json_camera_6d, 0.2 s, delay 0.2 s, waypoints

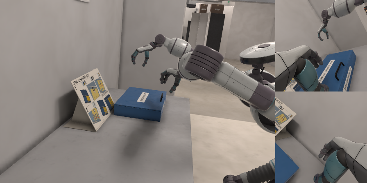R 12 -230 2027, -26 93 25, -96 -23 -15, 57, tips 22 19 153, 33 97 155, 9 96 154. L 192 -37 1603, -32 74 59, 46 67 -59, 70, tips 21 -13 153, 33 -103 155, 9 -103 154. Base. Camera 598, 8 -96 -27
{"right": {"position": [0.012, -0.230, 2.027], "rotation": [0.084, 0.278, -0.957, -0.961, -0.230, -0.151], "gripper": 0.057, "thumb": [0.022, 0.019, 0.153], "index": [0.033, 0.097, 0.155], "middle": [0.009, 0.096, 0.154]}, "left": {"position": [0.192, -0.037, 1.603], "rotation": [0.826, -0.083, 0.557, 0.462, 0.666, -0.586], "gripper": 0.070, "thumb": [0.021, -0.013, 0.153], "index": [0.033, -0.103, 0.155], "middle": [0.009, -0.103, 0.154]}, "base": [0.000, 0.000, 0.000]}

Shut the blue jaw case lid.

{"done": true}
